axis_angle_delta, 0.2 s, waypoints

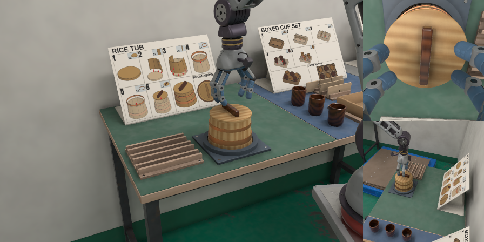R 547 -415 171, -2 3 -100, 91 41 -1, 70, tips 18 -44 146, 18 41 147, -18 41 147, -18 -41 146. Camera 723 543 562, -1 -90 -44, -100 4 -5

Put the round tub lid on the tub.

position: -0.9 2.5 3.6; rotation: 0.99 0.15 -0.06 0.1; gripper: 8.7; thumb: 0.0 -0.8 0.1; index: 0.0 1.1 0.0; middle: 0.0 1.1 0.0; ring: 0.0 -1.1 0.0
